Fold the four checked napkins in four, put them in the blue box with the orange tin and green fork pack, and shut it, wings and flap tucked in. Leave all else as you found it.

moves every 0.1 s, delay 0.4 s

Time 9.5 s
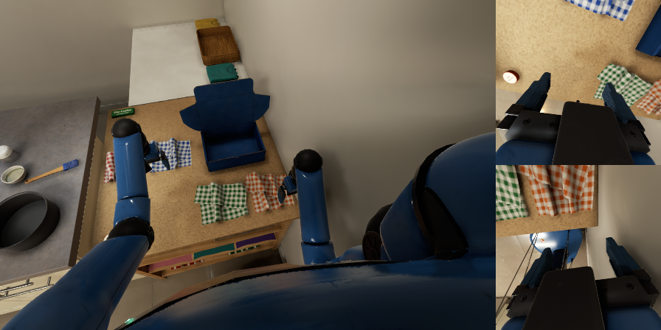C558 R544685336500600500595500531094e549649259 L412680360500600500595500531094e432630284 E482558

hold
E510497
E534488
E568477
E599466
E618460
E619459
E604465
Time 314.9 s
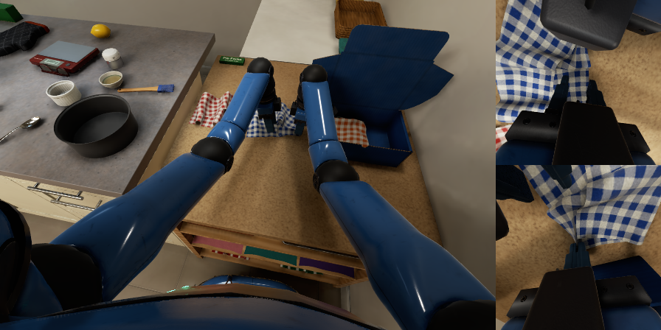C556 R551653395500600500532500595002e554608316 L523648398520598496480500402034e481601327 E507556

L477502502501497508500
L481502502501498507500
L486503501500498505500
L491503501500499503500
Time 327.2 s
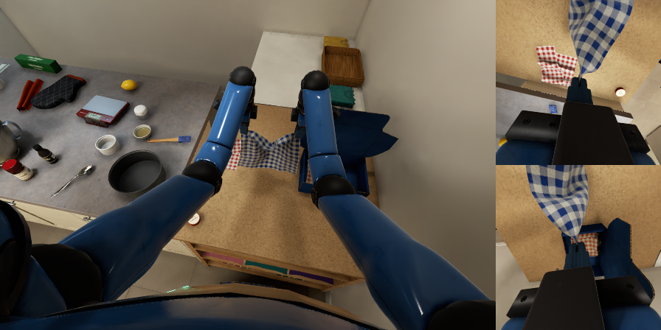C556 R550653390500600505512495599002e554616310 L498654396500600505487505401002e473615320 E507556

hold
hold
hold
hold
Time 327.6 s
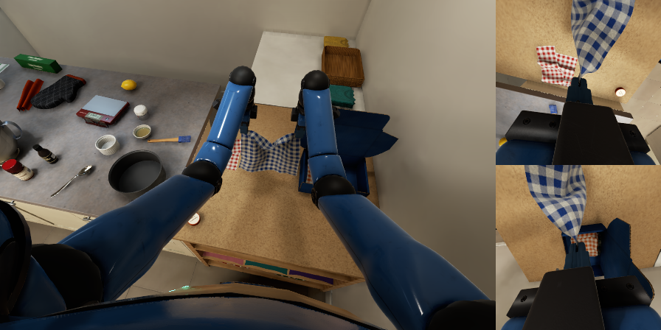C556 R550653390500600505512495599002e554616311 L498653396500600505487505401002e473615321 E507556

hold
hold
hold
hold
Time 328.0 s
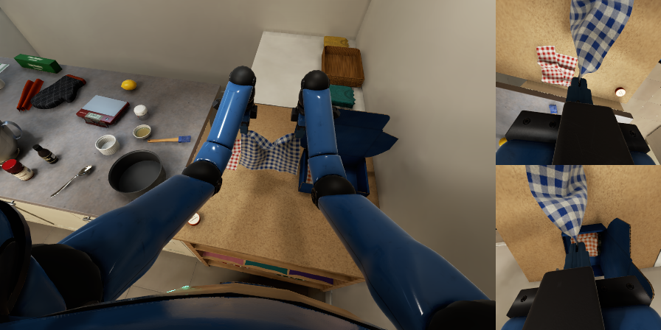C556 R550653390500600505512495599002e554616310 L498653396500600505487505401002e473615320 E507556

hold
hold
hold
hold
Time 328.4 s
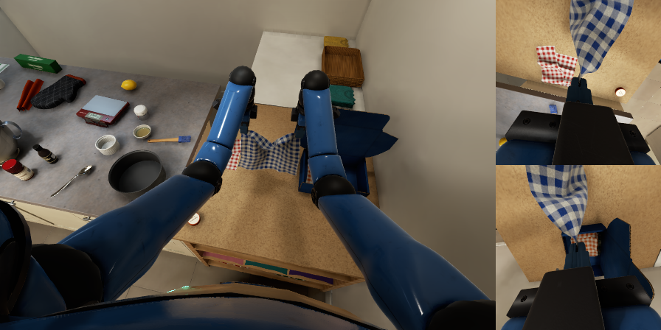C556 R550653390500600505512495599002e554616311 L498653396500600505487505401002e473615321 E507556

hold
hold
hold
hold
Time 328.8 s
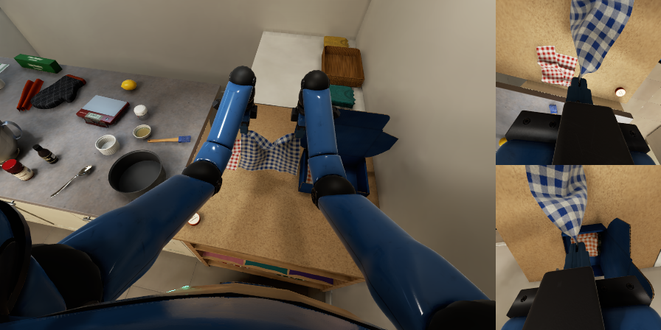C556 R550653390500600505512495599002e554616310 L498653396500600505487505401002e473615321 E507556

hold
R502500496501500500500 L498500498501500500500
R505501493503500500500 L495500495503500500500
R508501489505500499500 L492500490505500499500
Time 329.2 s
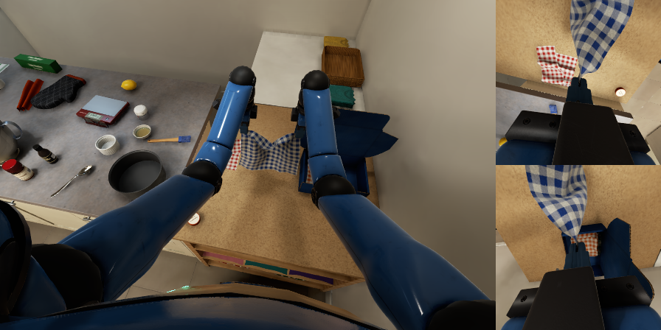C556 R550653390500600505512495599002e554616310 L498653396500600505487505401002e473615321 E507556

R510501484506500499500 L491500487506500499500
R510502480507500499500 L490501484507500499500
R508503477508500499500 L490501481508500499500
R504503476506500499500 L491501478507500499500
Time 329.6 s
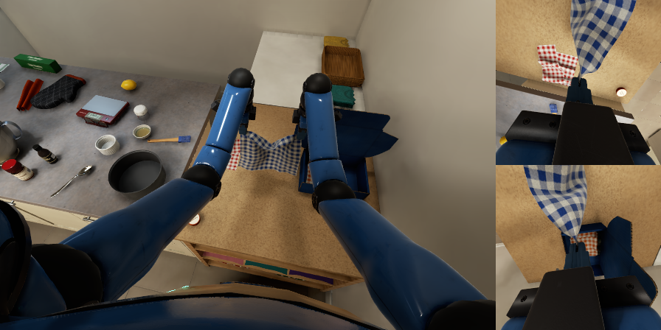C556 R552653387501600509512490599002e554621306 L496654394501600509488509401002e471620317 E507556

R501502475505500499500 L493502476505500499500
R500502475504500499500 L495502476504500500500
R499503475504500499500 L495502475504500500500
R498502474504500500500 L495502474505500499500
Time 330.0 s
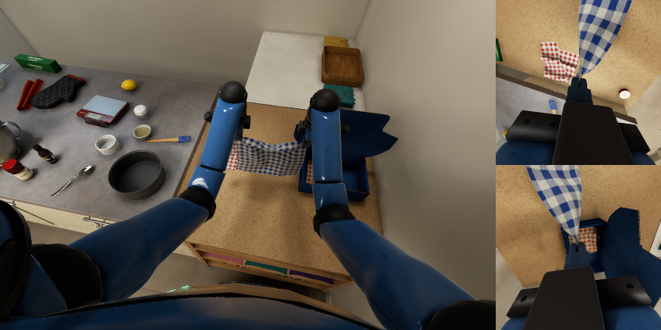C556 R556654378502598520512480597002e556632294 L492654386503598520488520403002e468631306 E507556

R498502473504500500500 L496502474505500499500
R498501473504500499500 L496502473504500500500
R498502473504500499500 L496502473504500500500
R497502473504500499500 L496502474504500499500
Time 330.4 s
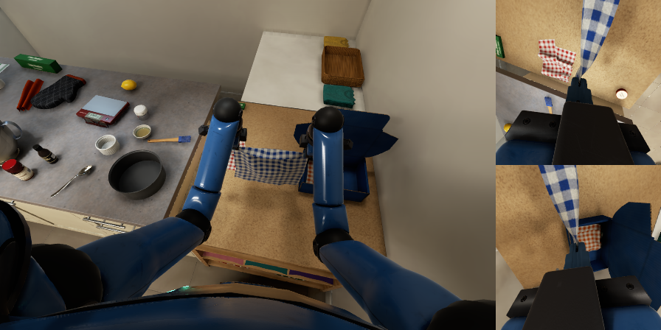C556 R555655366503596527512473595002e556639282 L490655375504596527488527405002e464639294 E507556

R497502474504500500500 L496502474504500499500
R497502474503500500500 L496502474503500500500
R497502473 L497502473
R496502474501500500500 L497502473
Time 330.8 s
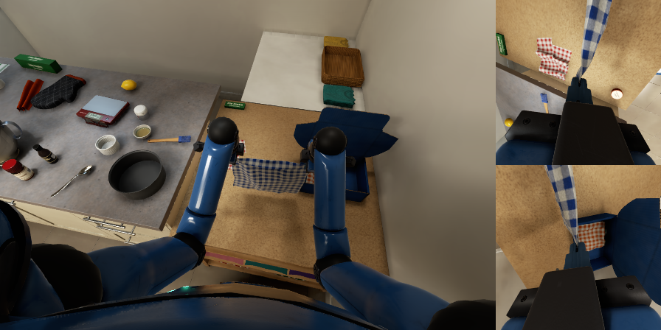C556 R554656355505594534511466593002e555645269 L488656363504594534488534407002e461645281 E507556

R497502474 L497502474501500500500
R497503473 L497502474
R496503473501500500500 L497502473
R496502473 L496502473501500500500
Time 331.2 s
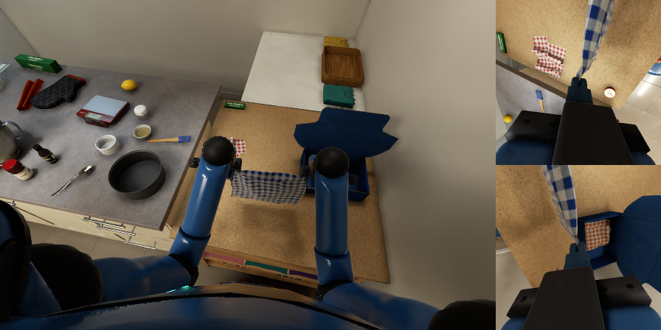C556 R553657343505593537511463592002e555648256 L486657351505593536488537408002e457648270 E507556

R497501474 L496502473
R497502476 L497502476
R497502479501500500500 L498502480
R498501486 L499502486
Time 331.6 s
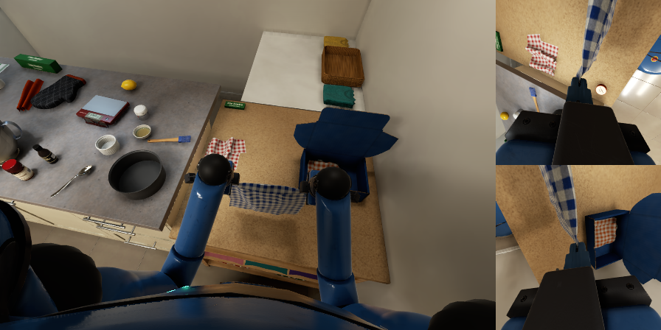C556 R551658331505592538512462592002e556650244 L485658339505592538488538408002e453650259 E507556

R499501491 L499501491501500500500
hold
R500500499
L500500500
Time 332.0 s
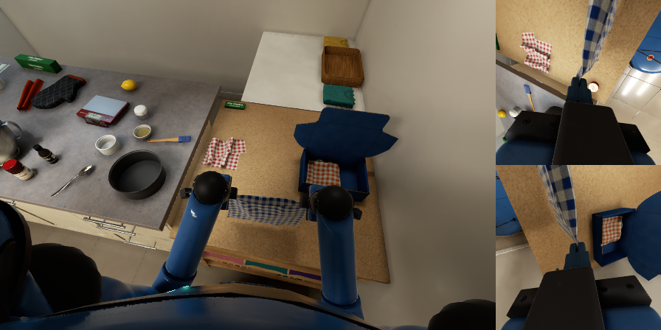C556 R550659322505592539512461591002e558650234 L484658331505592538488539408002e449650251 E507556

hold
hold
hold
hold
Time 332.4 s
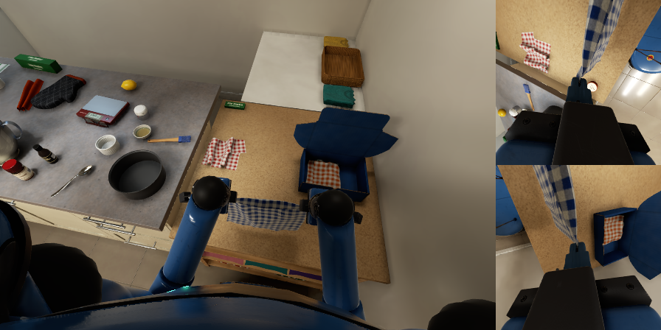C556 R550659321505592539512461591002e558649232 L484659329505592539488539409002e448650250 E507556

hold
hold
hold
hold
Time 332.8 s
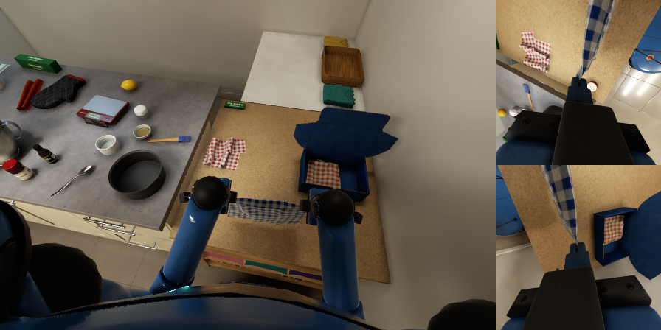C556 R550659321505592539512461591002e558649233 L484659329505592539488539409002e448650250 E507556

hold
hold
hold
hold
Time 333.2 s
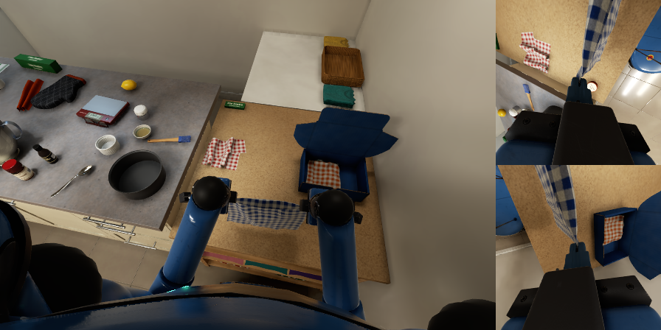C556 R550659321505592539512461591002e558649232 L484659329504592539488539409002e448650249 E507556

hold
hold
hold
hold
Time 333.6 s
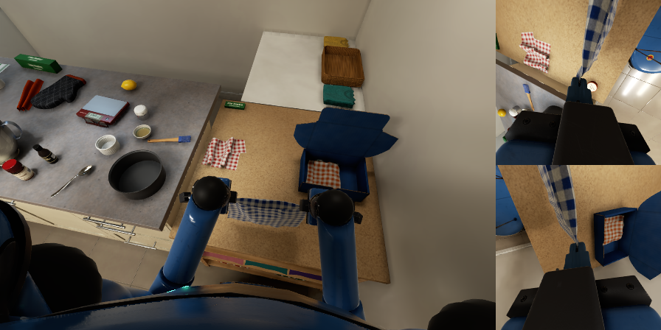C556 R550659321505592539512461591002e558649233 L484659329504592539488539409002e448650250 E507556

hold
hold
hold
hold
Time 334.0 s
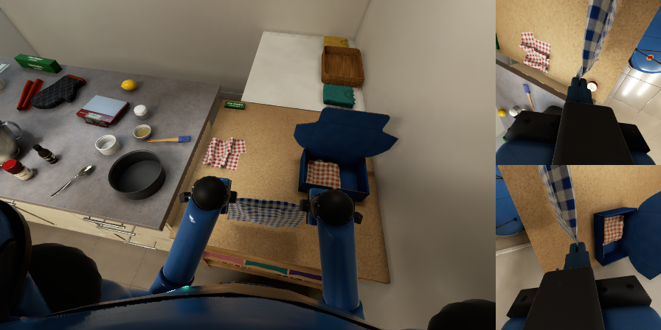C556 R550659321505592539512461591002e558649233 L484659329504592539488539409002e448650250 E507556

hold
hold
hold
hold
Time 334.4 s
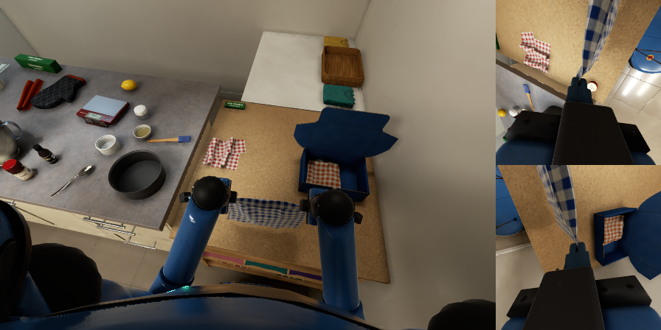C556 R550659321505592539512461591002e558649233 L484659329504592539488539409002e448650250 E507556

hold
R500503500 L499502500
R499507500 L499506499499500500500
R498511499499500500500 L498511498
R498514499498500500500 L497515499499500500500
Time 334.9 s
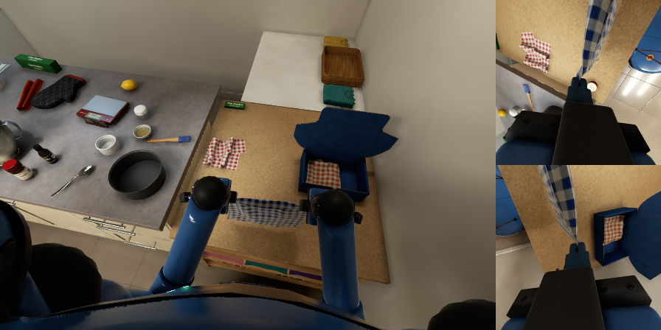C556 R550659321505592539512461591002e558649233 L484659329504592539488539409002e448650250 E507556

R498517499 L498517499499500499500
R498518499499500500500 L498518499498500499500
R499516501498500500500 L499517501498500500500
R500514504 L500514504
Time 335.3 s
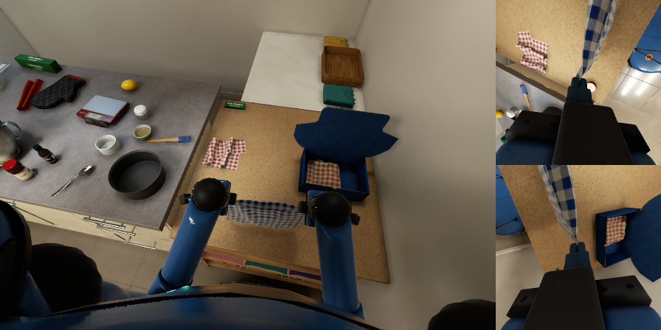C556 R549664321505593537511462592002e558649231 L483663329504593537488538408002e446650247 E507556

R501512510499500500500 L501512510499500500500
R502511515499500500500 L502511515
R503510519499500500500 L503510519
R502510520499500500500 L502510520499500500500
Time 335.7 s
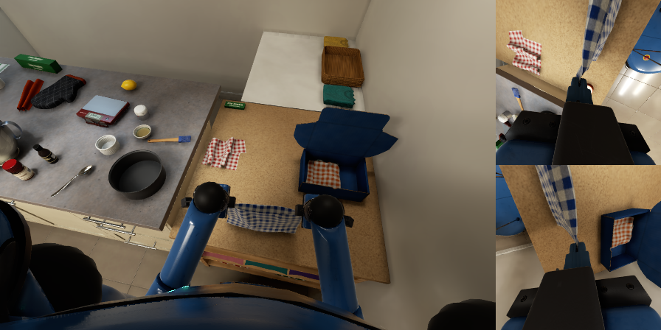C556 R549671321505593535512464593002e559649229 L482671330505593535489536407002e445649245 E507556

R502510519499500500500 L502509519
R502509517499500500500 L502509517499500501500
R502509516499500500500 L502509516
R502509516499500500500 L502508516499500500500
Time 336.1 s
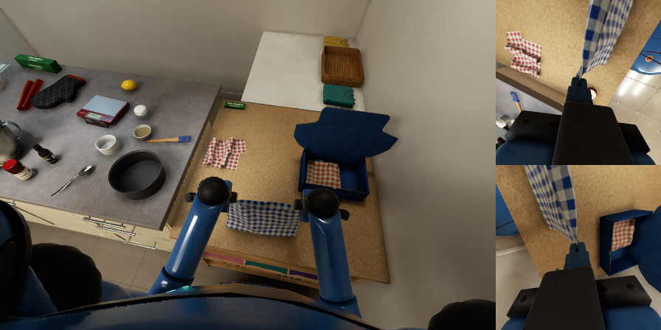C556 R550676329505594534512466593002e557650235 L483676337505594533489534407002e448650250 E507556

R502509516499500500500 L502509516
R502509516499500500500 L502510517499500500500
R502510516499500500500 L502510516498500500500
R502511516499500501500 L502511515
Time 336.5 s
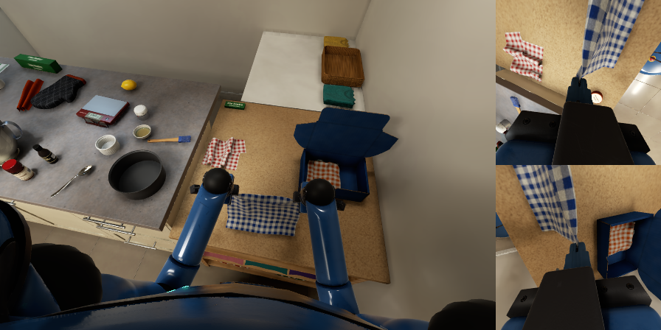C556 R551680337505595532512468594002e557650243 L484680345504595532488532406002e451650257 E507556

R502512514498500501500 L502512515499500500500
R502512514 L502512514
R502512514499500500500 L502512514499500500500
R502513513 L502513513
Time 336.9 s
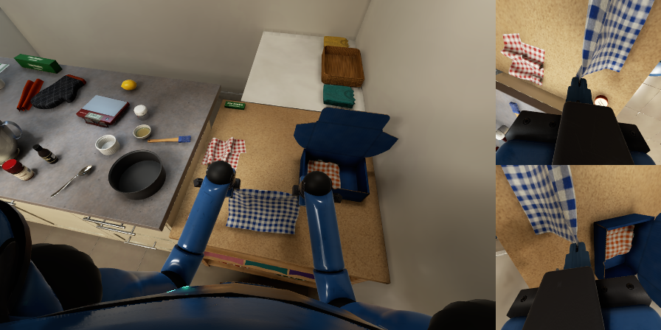C556 R552685344504595530512470595002e556649249 L485685352504595529488530405002e454649263 E507556

R502513514499500500500 L502513513499500500500
R502514514498500500500 L501513514498500501500
R501513514 L501513514
R502513513499500500500 L502513514499500500500
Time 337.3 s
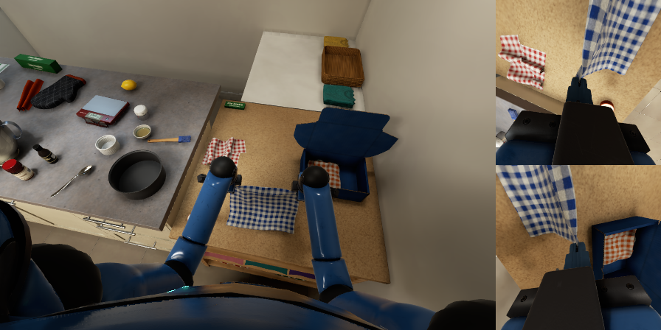C556 R553691350504596528512472595002e556648255 L486691358504596528488528405002e456648269 E507556

R502512513498500500500 L502513513498500500500
R502512514498500500500 L502513513498500500500
R502513514498500500500 L502513514499500500500
R502513513 L501513514498500500500
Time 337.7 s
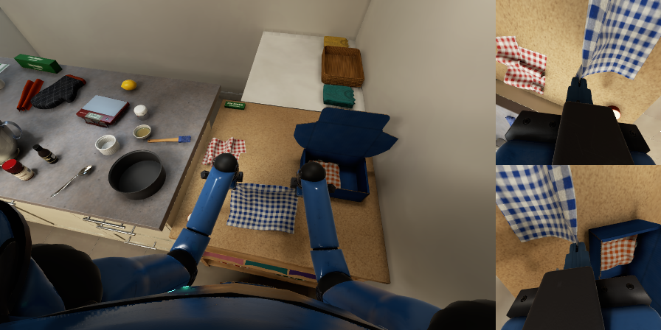C556 R554697356504597525512474596002e556647262 L487697365503597525488525404002e458647275 E507556

R501511512499500500500 L501511512
R501510510 L501509510499500500500
R501507508499500501500 L501507507
R501504504 L501504505
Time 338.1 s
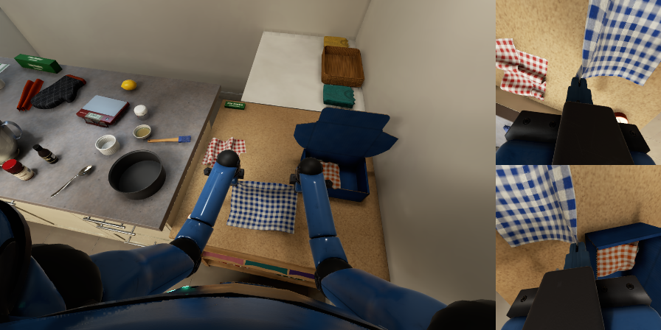C556 R554703363504597522512477597002e556645270 L488703371503598522488522403002e460644282 E507556

R500501502
hold
hold
L500499500499500500500
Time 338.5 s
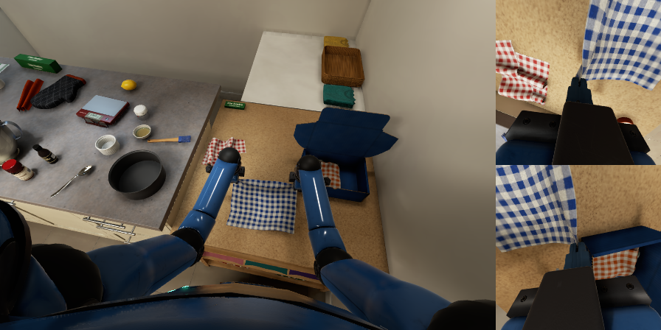C556 R555707366503598521512479597002e556643274 L488707374503598521488521403002e461643286 E507556

L500500500
L500500500
hold
hold
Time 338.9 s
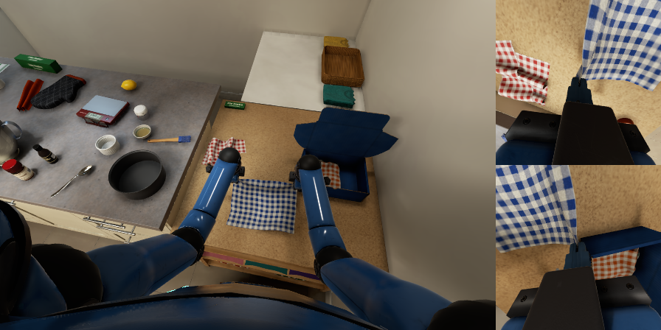C556 R555707367503598521512479597002e556643275 L488707375503598521488521403002e461642287 E507556

R500500501 L500500501
R500500504501500499500 L500500504501500500500
R501500507502500499500 L501500508502500500500
R501501510502500500500 L501501510503500500500
R501501513503500500500 L500501512503500500500
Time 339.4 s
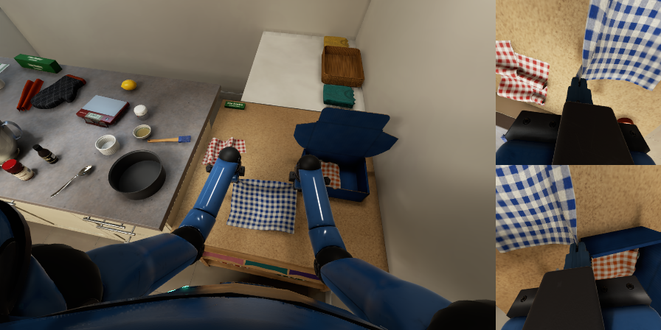C556 R555707366503598521512479597002e556643275 L488707375503598520488520403002e461642287 E507556

R501501514503500500500 L500501514504500500500
R501501514503500499500 L501501515504500500500
R501500514504500499500 L501501514504500500500
R500500514504500500500 L501501514504500500500
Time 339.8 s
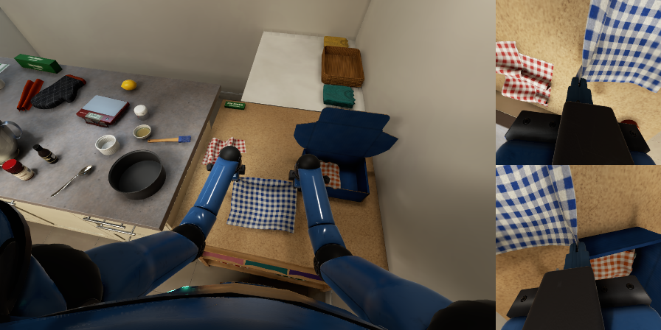C556 R555707370503597523512476596002e556642277 L489707378503597523488524404002e462641290 E507556

R501500515504500500500 L501500515504500500500
R501500515504500499500 L501500515504500499500
R501501514504500499500 L501500514504500499500
R501500513504500500500 L501500513504500500500
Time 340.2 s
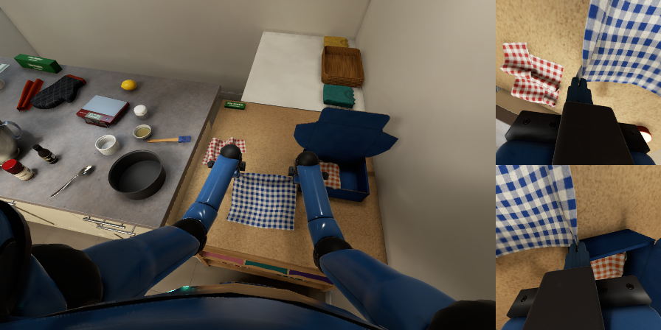C556 R555708376504596528512471595002e556640281 L489708385503596529488529405002e463639293 E507556

R501500511503500500500 L501500511503500500500
R500500507502500500500 L501500508
R500499505502500500500 L501500505502500500500
R500500502
